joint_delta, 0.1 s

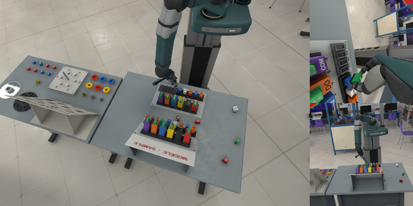R joints 38 65 106 44 124, 310 -172 94, 16 51 -85, -97 -8 -24, 14, tips 15 26 124, 15 64 125, 7 44 63. Torso joints 858. Base. Camera 1026 -186 1044, -51 -10 -86, -11 99 -5

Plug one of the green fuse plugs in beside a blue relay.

R503547426588626486t502522493i504478492m500500500 B500500500
